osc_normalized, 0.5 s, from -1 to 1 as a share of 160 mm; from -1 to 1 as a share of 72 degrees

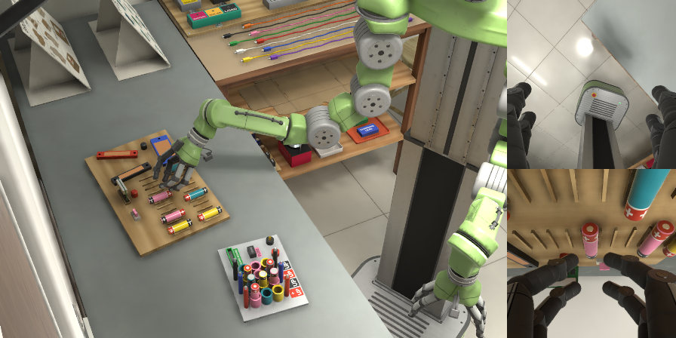R 524 -584 77, 66 -25 -71, 36 93 0, 26, tips 18 -21 146, 18 21 146, -18 20 146, -18 -21 147. L 491 273 160, 0 0 -100, 31 -95 0, 126, tips 18 74 147, 18 -74 147, -18 -74 147, -18 74 147. Base. Camera 1392 463 1415, -55 -46 -70, -63 78 -1

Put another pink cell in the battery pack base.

[0.000, 0.002, -0.181, 0.000, 0.000, 0.000, 0.59, 0.000, 0.000, 0.000, 0.000, 0.000, 0.000, 0.000, 0.000, 0.000, 0.000, 0.000, 0.000, 0.000, 0.000, 0.000, 0.000, 0.000, 0.000, -1.00, 0.000, 0.000, 0.000, 0.000, 0.000, 0.000, 0.000, 0.000, 0.000, 0.000, 0.000, 0.000, 0.000, 0.000, 0.000]
